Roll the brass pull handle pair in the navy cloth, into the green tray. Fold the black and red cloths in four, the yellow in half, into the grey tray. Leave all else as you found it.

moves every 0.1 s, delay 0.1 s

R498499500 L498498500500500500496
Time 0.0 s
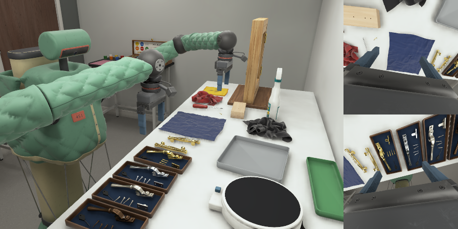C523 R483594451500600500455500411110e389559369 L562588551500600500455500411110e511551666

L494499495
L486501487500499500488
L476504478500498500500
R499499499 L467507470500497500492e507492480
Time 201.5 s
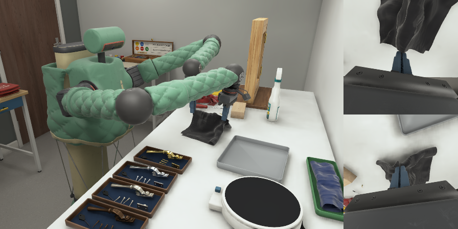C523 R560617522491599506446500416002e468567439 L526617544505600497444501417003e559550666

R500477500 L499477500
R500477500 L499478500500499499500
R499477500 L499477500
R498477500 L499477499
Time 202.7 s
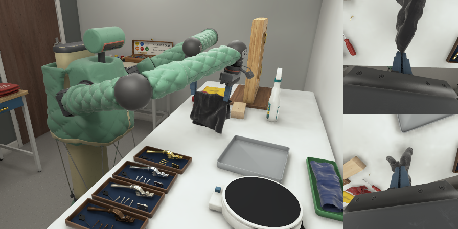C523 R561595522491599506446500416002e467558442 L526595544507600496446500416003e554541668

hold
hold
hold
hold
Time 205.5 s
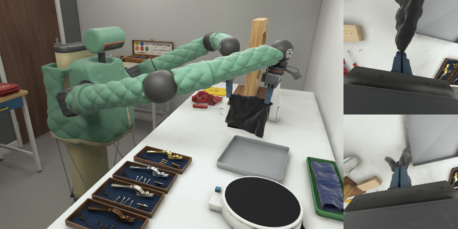C523 R603593506491599505451500413002e489560465 L567593526507600496451500413003e558545654

R520499489 L520499489499499499500
R519500490500499500500 L519500488500499499500
R519502487 L519502485
R519504483 L519504482e503507475
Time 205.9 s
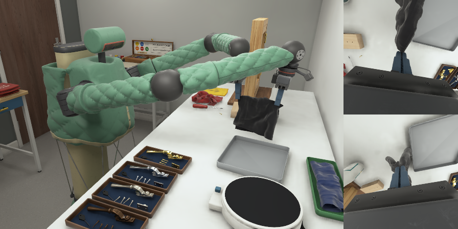C523 R612593501491599505452500412002e494562474 L576593521508600496452500412003e559547649

R513506481 L513506481e503508475
R506507481 L506506481e503509476
R498507482 L497508482e503509476
R492508482500500499500 L492508482501499499500
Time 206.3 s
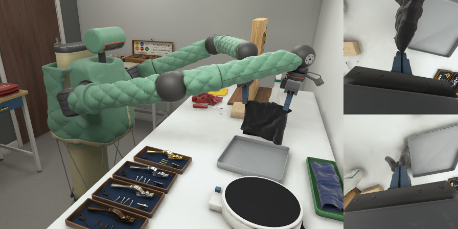C523 R616597493491599505452500412002e496564476 L580597512508600496452500412003e559548641

R488509481501500499500 L489509481
R487510479502500499500 L487509479501500499500
R488511479502500499500 L488510479502500499500
R488510479502500499500 L488511479
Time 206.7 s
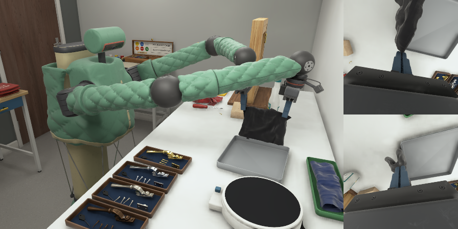C523 R612601486492599507452502412002e491567466 L576601505509600498453503412003e559549632

R488510480502500499500e495510488 L489511480501500499500
R489511482 L489511481501500499500
R489511483501500499500 L489511483501500499500e498507473
R489513482501500499500 L489513483501500499500e498508473
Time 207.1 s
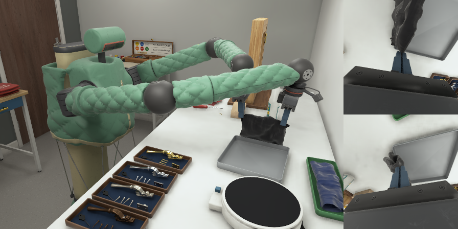C523 R608606478494599509452505412002e486569458 L572606497510600500453505412003e558550623

R489513482502500499500 L490512483501500499500e498509474
R490512482 L490512482501500499500
R490511483 L490511482501500499500
R489510482501501499500 L489511482501500499500
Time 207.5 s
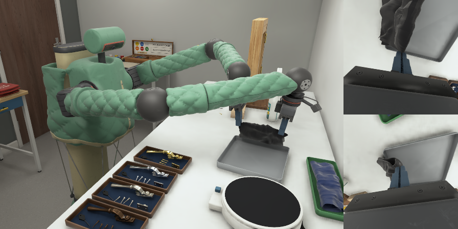C523 R604613469495599511452507413002e481572450 L567613488511599502453507412003e557551615

R489510483 L490510483
R489510482502500499500 L489510482501500499500
R490510482 L490510482e495510471
R490510481 L489510482501500499500e494509471
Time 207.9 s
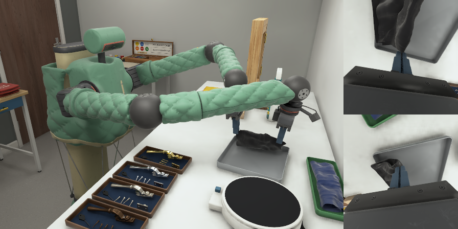C523 R600617461496599513452509413002e476576444 L564617481512599504453509412003e555553606

R490510483501500499500 L490510483501499499500e494511472
R490510483 L490511483e494513471
R490511483502501499500 L490511483502500499500
R490511483502501499500 L490510483502500499500
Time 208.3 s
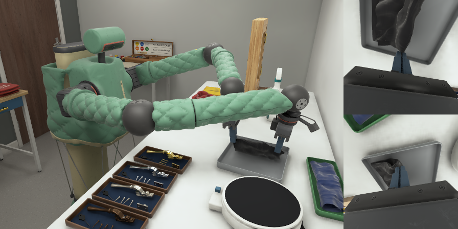C523 R596623453497599515451512414002e471579438 L560623472514599507454512412003e552555596

R490511483502500499500 L490511484502500499500
R490511484 L490512484
R490512484 L490512483
R491512485 L491511484
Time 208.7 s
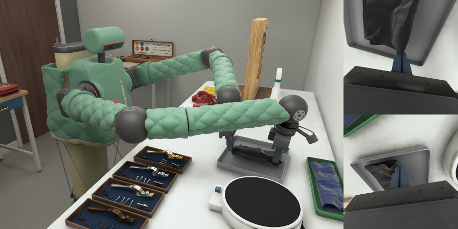C523 R592628446498599517452514414002e466582434 L556628466514599508454514412003e550559588

R492509487 L492509487
R494506491 L494507491e494510482
R497502496 Le496508487
hold
